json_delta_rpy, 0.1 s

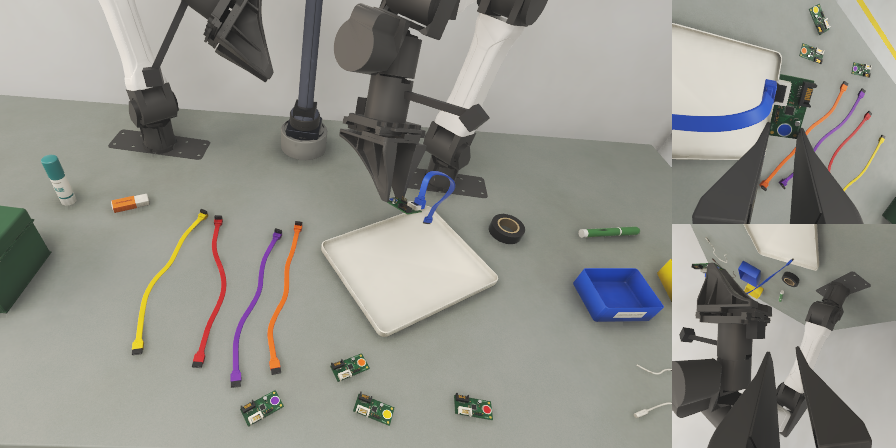R 232 -31 282, -2 84 -54, -71 -39 -59, 21. L 347 169 195, 45 -3 -90, 54 -79 29, 24. Camera 793 104 570, -70 -1 -71, -10 99 9

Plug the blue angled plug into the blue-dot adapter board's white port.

{"left": {"grip": 0.25}}
